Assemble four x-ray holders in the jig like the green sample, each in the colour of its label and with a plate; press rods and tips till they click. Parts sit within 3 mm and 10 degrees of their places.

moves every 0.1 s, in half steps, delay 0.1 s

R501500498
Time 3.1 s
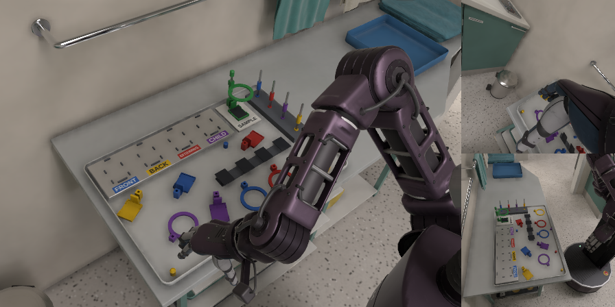C549 R502668330500600500413500549080t513490603i518589604m503590605r489590602l476588586e559597370

Rm500499500
Ri498500500m500484499r500491501l500498501
Ri496500500m500463488r500464495l502480506
Ri496500500m501452468r502446473l505455497
Ri497500500m502463463r502455456l506448474
Rm502483472l504465460
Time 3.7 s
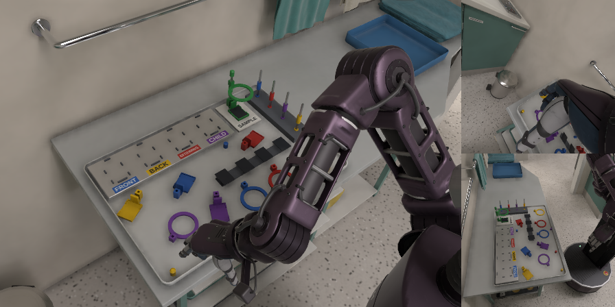C549 R502668330500600500413500549065t513490603i514589604m504546586r490544589l479556590e559597370

hold
Rm500498494l500499486
Rm500500496r500500498l501500498
R500498500500498500500r500500498l501500498
R496496507501494498500m500500498l500501498
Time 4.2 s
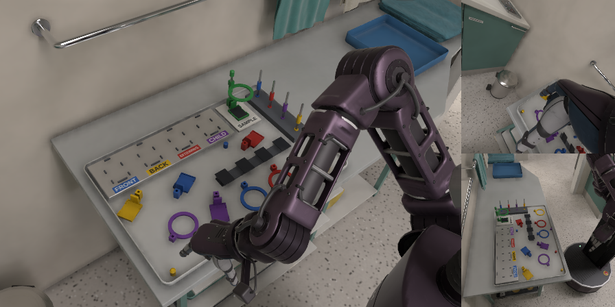C549 R502668330500600500413500549060t513489603i513589604m505537564r491533559l482532553e559597370

R492492521501486498500r500500498e504512535
R487486539501478498500e509522560
R486484560504468498500e517532582
R485484580507462500500r500500499e525544596
R484490601512460503500e533556606
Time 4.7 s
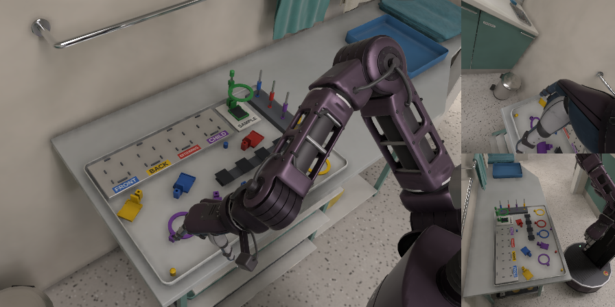C549 R499665340502600502405501531060t513489603i513589604m505536562r491533557l482533550e561601381

R486498619517460503500r500501499e545566609
R493506635521462504500e557574605
R505516645526464504500e567580597
R515526649530468505500e574582585
R525532644531474503500e577578570
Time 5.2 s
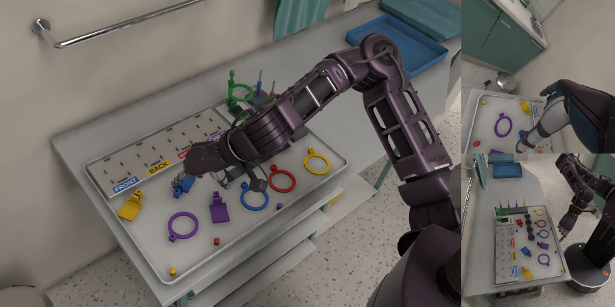C549 R497666375495598519400495496060t513489603i513589604m505536562r491534556l482533550e573619409

R530534628531480500500e574566551
R533532608530484498500e565554536
R532526584525488497500e553542524
R524518555517492496500e538526515
R513508527508496498500e519516507
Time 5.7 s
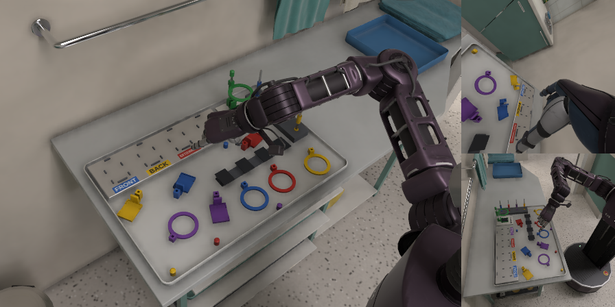C549 R505674406490591541402499480060t513489603i513589604m505536562r491534556l482533550e591635421

hold
R501500498
hold
hold
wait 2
R499496494
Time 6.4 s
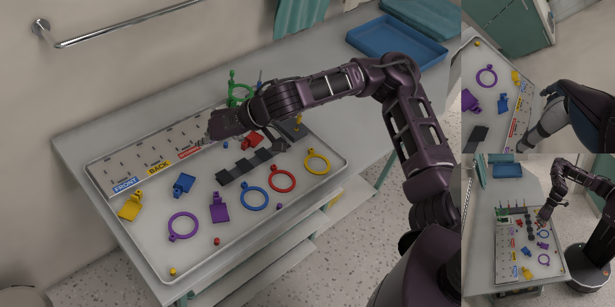C549 R506675408491590542402500479060t513489603i513589604m505536562r491534556l482533550e594637422

hold
hold
hold
R501516498t500510501i500490501
R501538498501500498500t500512501i500489501
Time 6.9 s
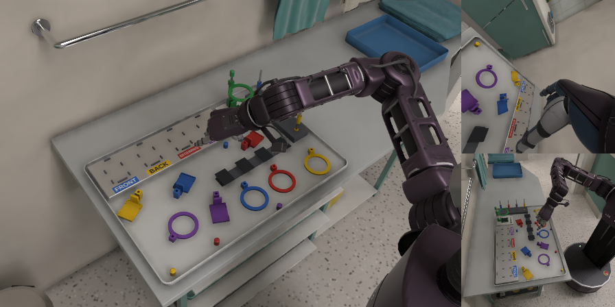C549 R506675408490590542402500479060t513490603i513589604m505536562r491534556l482533550e593637422

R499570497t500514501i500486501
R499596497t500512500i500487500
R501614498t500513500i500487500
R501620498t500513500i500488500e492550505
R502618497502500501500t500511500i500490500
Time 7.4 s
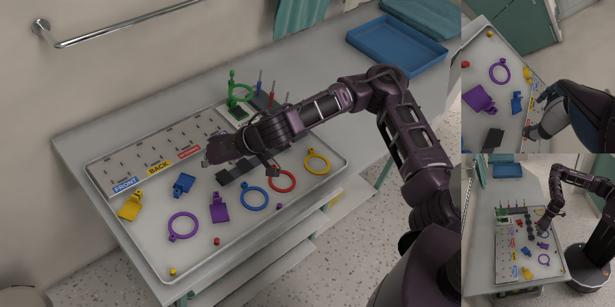C549 R506698408491590543402501479029t513510605i513567605m505536562r491534556l482533550e592646424

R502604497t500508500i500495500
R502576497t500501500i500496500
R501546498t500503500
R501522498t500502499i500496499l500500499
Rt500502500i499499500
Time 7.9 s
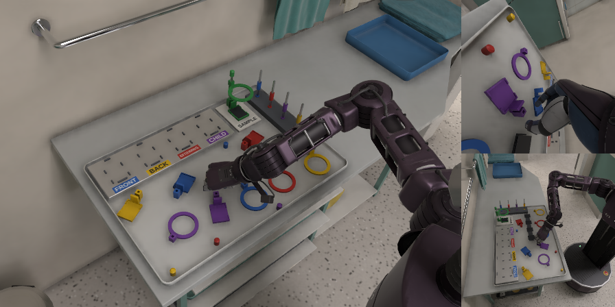C549 R506719408491590543402501479016t513518605i513559605m505536562r491534556l482533550e589657424

Rt500504499i500496499r500500499
Rt500499500i500501500r500499500l501500500
R499500497t500499500i500501500r500499500
R498512499t500499501r500500501
R497526501499500502500
R497528501r500501500
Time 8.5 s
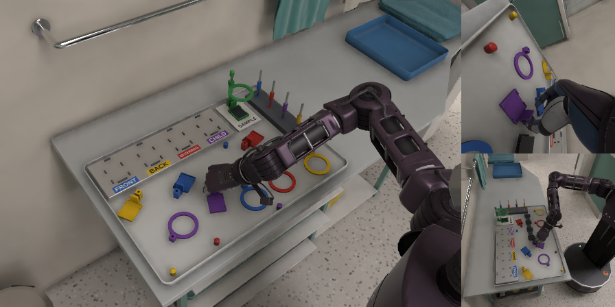C549 R506721408491590543402500479015t513520605i513558605m505536562r492533556l482533550e589658424

R499522497
R499512497
hold
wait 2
Rt500507499i500496500
hold
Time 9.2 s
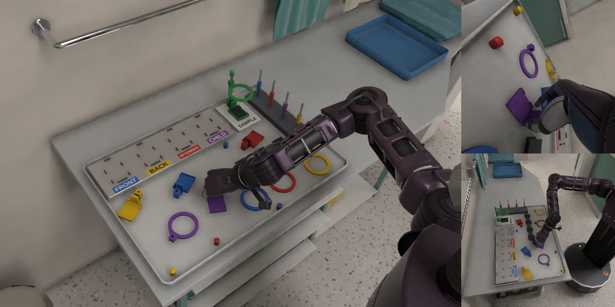C549 R506725408490590543402500479014t513520605i513559605m505536562r492534556l482533550e588661423

hold
Rt500504500i500496500
Rt500503500i500496500
Rt500503500i500496500
Rt500504500i500496500
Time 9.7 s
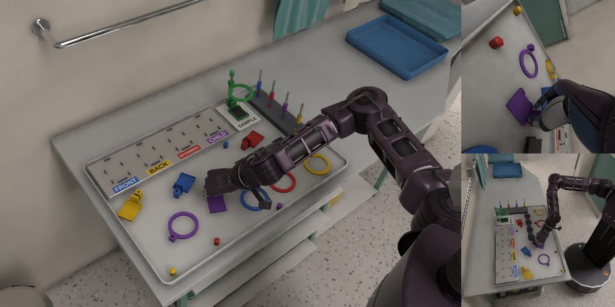C549 R506725408490590543402500479004t513528604i513553605m505536562r492534556l482533550e589661423

Ri500496500
Rt499504500i500496500
Rt500501499i500498499
Rt500506498i501494498m500500499r500500499l500500499
Rt501509497i502491497m500500497r500500497l500500498
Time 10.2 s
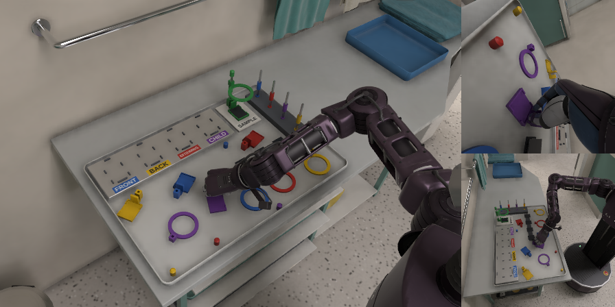C549 R506725408490590543402500479000t513530605i513550606m505536562r492534556l482533550e589661423

hold
Rm500500497l501500498
Rm500500497r500500498l501500498
Rr500500498
Rm500500497r500500498l500500498
Rt500507497i500493497m500500499
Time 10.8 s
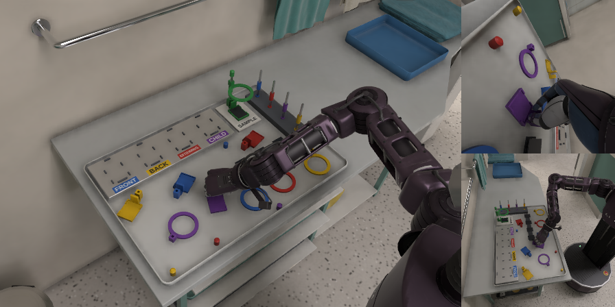C549 R506725408490590543402500479000t513530605i514550606m505536557r492534552l483533546e589661423

Rt500500499i500499499m500500502r500500501l500500501
Rt500493500i499506500m500499503l500499502
Rt500491500i500509500m500498504l500500504
Rt500491500i499509500m500499503r500500502
Rm500500502
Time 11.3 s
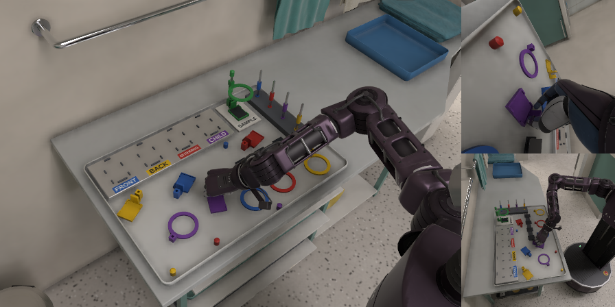C549 R506725408490590543402500479009t513524604i513556605m505535560r492534552l482533548e589661423

Rt500498500r500500502l500500501
Rm500501501r500500502
hold
Rm500501501
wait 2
R501488498i500499500
R502476497
R502470497e502480501
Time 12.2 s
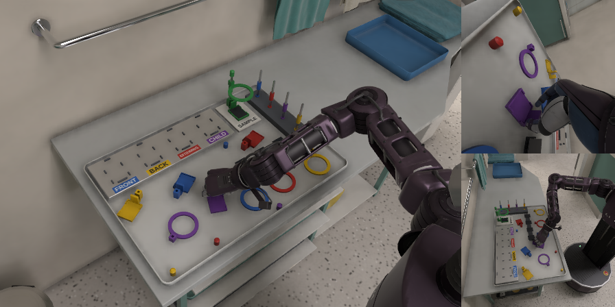C549 R506724408490590543402500479015t513520604i513559605m505536562r492534555l482533550e589661423

R502474497
R501484498501500498500
hold
hold
R499498497
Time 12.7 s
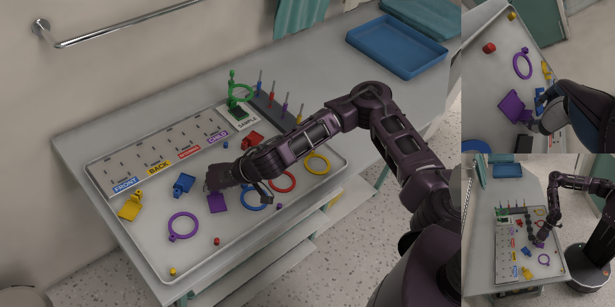C549 R506719408491590543402500479014t513520604i513559605m505536562r492534555l482533550e589657424

R499496497t500493500i500507500
R501490498t500492500i500508500
R502482501497504501500
R509478508496512500500
R516476515491520499500
R528484527487532499500
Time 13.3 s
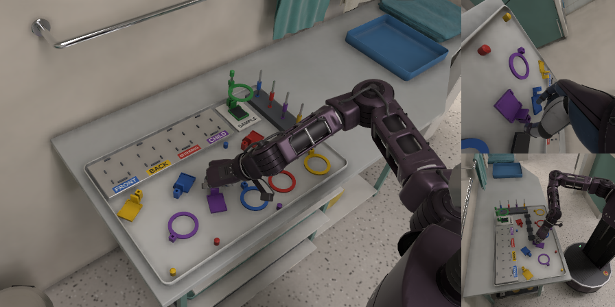C549 R507716409493591542402500483026t513513604i513566605m505536562r492534555l482533550e590656424

R535494534484542499500
R539500539480546502500
R539500539480548502500
R538500541481548504500
R539502539482548505500e538500503
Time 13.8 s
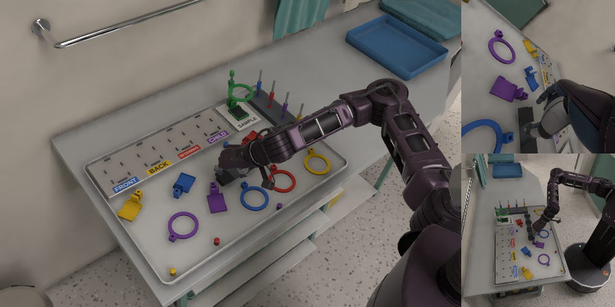C549 R516715418505596527402500519026t513512604i513567605m505536562r492534555l482533550e598656425

R540502537484546506500e537494502
R537500535484542506500e533498500
R528500527489532507500
R518500516492520505500
R508500505497510501500
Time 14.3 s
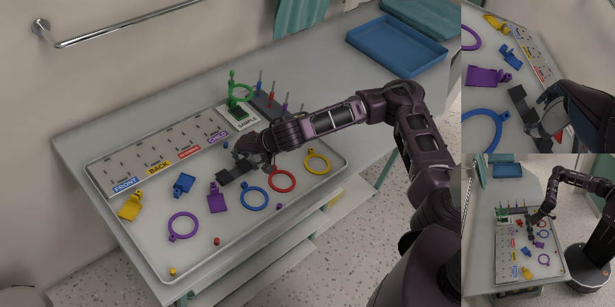C549 R526715427506599510416500555026t513512604i513567605m505536562r492534555l482533550e607656425

R502498501
hold
hold
B500501501
B503508505
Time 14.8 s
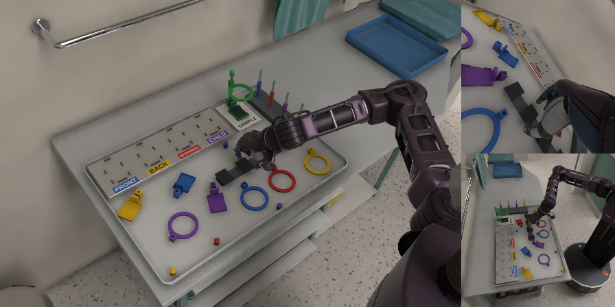C549 R527715428506599508419500558026t513512604i513567605m505536562r492534555l482533550e608657425

B507522512
B512537520
B515548526
B517553529
B516551528
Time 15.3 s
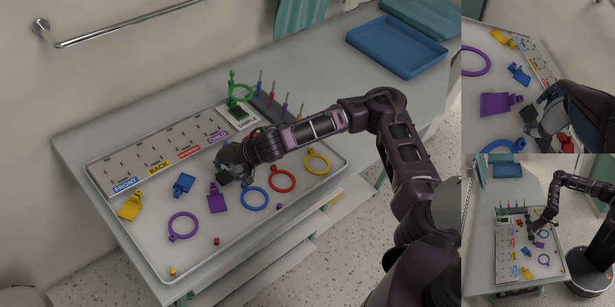C549 R510715414506599509416500554026t513512604i513567605m505536562r492534555l482533550e591656416

B513544525
R506500502 B509531518
B505515509
hold
hold
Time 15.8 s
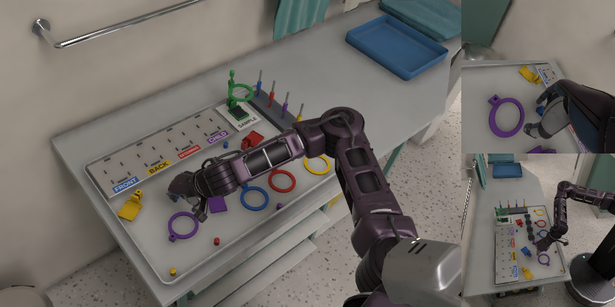C549 R487715392505599510412500547026t513512604i513567605m505536562r492534555l482533550e568657400

hold
hold
hold
hold
hold
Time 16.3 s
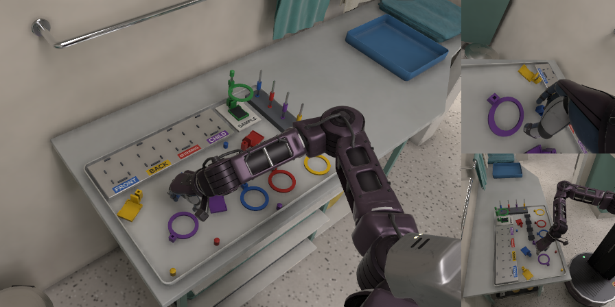C549 R488715393505599509412500547026t513512604i513567605m505536562r492534555l482533550e569657401

R506500505499508502500
R513500513495516503500
R522500526489530507500
R533500538485542511500
R538502545484550516500
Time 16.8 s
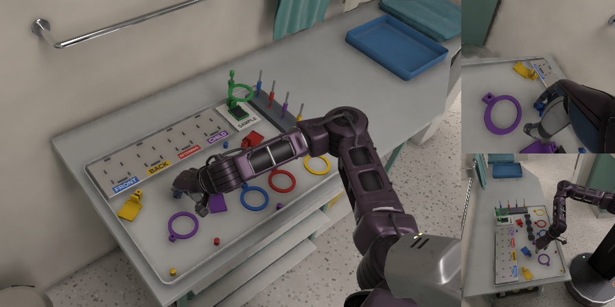C549 R490716396503600505418500557026t513512604i513567605m505536562r492534555l482533550e571657401

R541502547486552517500
R543502546488554518500
R541504544488552518500
R538506542490548518500
R535508537494542516500
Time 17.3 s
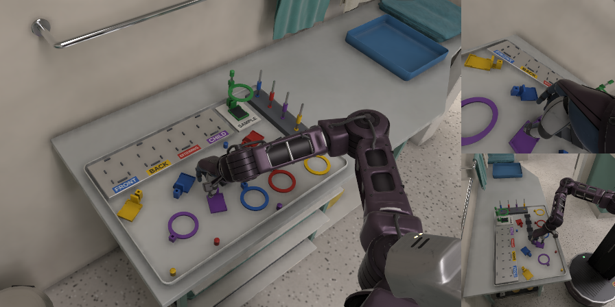C549 R500716408487599493453500588026t513512604i513567605m505536562r492534555l482533550e583658401

R522510523497530510500
R511510512498518506500
R505506504
hold
hold
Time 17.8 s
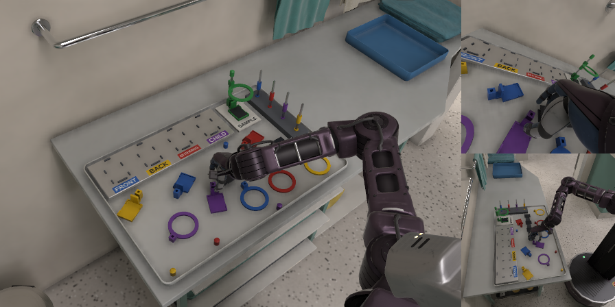C549 R505719414476597494475500597026t513512604i513567605m505536562r492534555l482533550e587659400

hold
R500516497
R500530497
R500534497
R500526497
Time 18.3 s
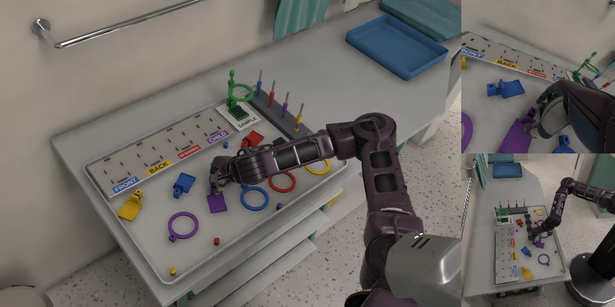C549 R505723414477597494475500597026t513512604i513567605m505536562r492534555l482533550e586659400

R500514497
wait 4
R500500500
hold
hold
hold
Rt500506500i500495500
hold
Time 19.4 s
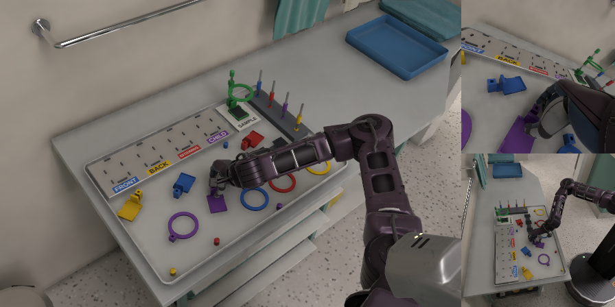C549 R505726414477597494475500597026t513512604i513567605m505536562r492534555l482533550e585660400

hold
Rt500504500i500496500
Rt500504500i500496500
Ri500496500
Rt500504500i500496500
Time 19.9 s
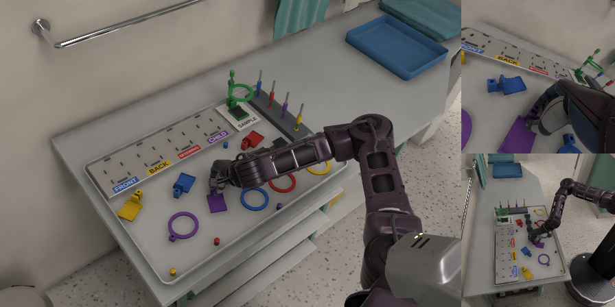C549 R505726414477597494475500597015t513520605i513560605m505536562r492534555l482533550e585660400

Rt500501500i500499500
Rt500505499i500495499m500500499r500500499l500500499
Rt500507498i501493498m500500497r500500497l501500498
Rt500508498i501492498
Rm500500497l501500498
Rm500500497r500500498l500500498
Rr500500498
Rm500500497r500500498l500500498
R498494499
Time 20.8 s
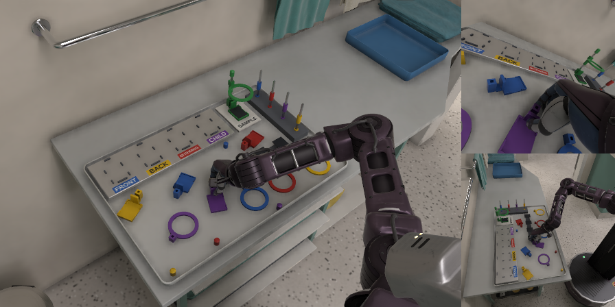C549 R505726414477597494475500597014t513521604i513558605m505537557r492533551l482533547e585660400

R498486499m500500498r500501498l500501498
R498474509500496500500
R497462526500490500500
R492460550500480500500
R487468578500468500500t501508499m500501499r499501499l500501499
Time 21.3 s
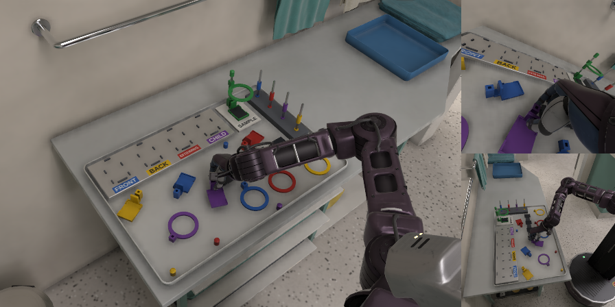C549 R505721417477597493472500596014t512521604i513558605m506537555r492534549l482534544e587659400

R485476594500460500500
R484482598500460500500
R485484584502466501500e469494506
R489488561503476503500
R493490533503486503500
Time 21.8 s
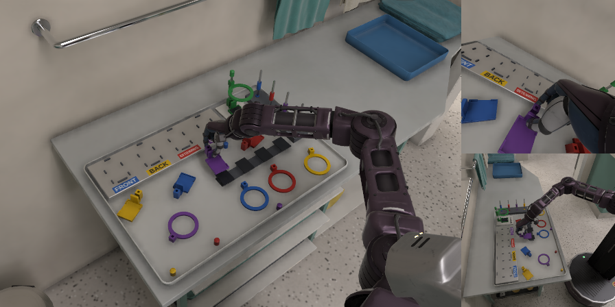C549 R501715437480597486446501584014t513521605i513558605m505537554r491535548l482535544e584658400

R497496513
hold
hold
hold
hold
hold
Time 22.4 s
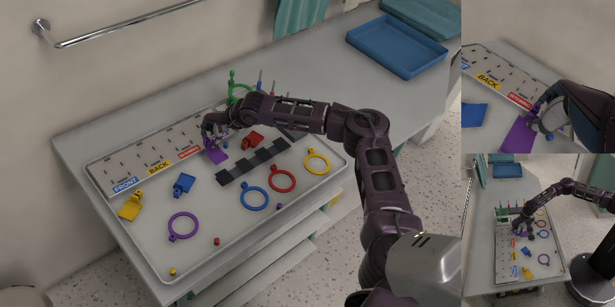C549 R500714444480597485439499579014t513521605i513558605m505537554r491535548l482535544e582658401

R501500496
hold
R503500497
hold
hold
R500498497 B500499500
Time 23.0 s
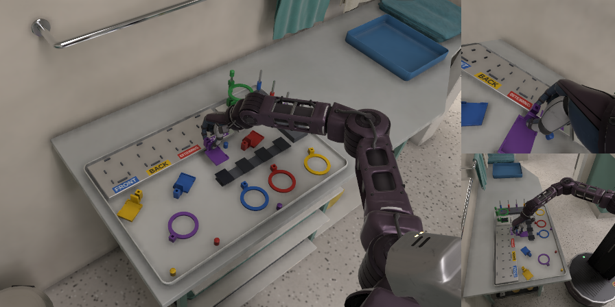C549 R501715444480597485439499579014t513521605i513558605m505537554r491535548l482535544e582658401

B505493500
B513481500
R499502502498498499500 B522468500
B527458500
B530454500
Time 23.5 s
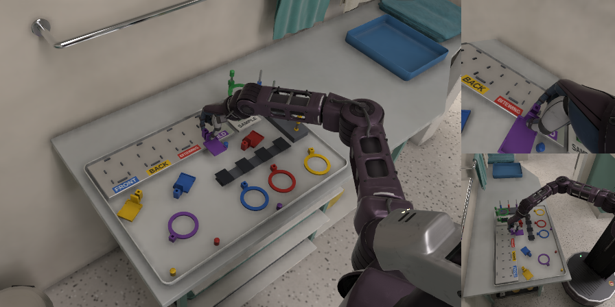C549 R498714454481597485438500578014t513521605i513558605m505537554r491535548l482535544e580658409

B530455500
B527461500
B520471501
B510484501
hold
